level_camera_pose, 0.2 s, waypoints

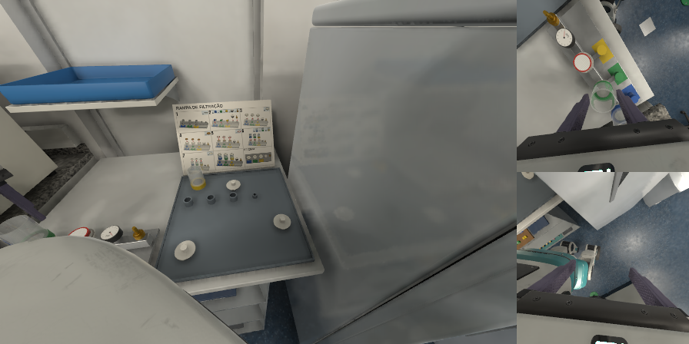R 255 193 -135, 0 100 0, 85 0 -52, 128. L -566 363 224, 0 100 0, -31 0 -95, 65. Base. Head 31 40. Camera 1372, 0 64 77, 100 0 0
R564548216500600500585500448128 L359591306500600500469500405065 B500500500 E500500

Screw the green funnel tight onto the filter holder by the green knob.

L359591306500600500514500401065
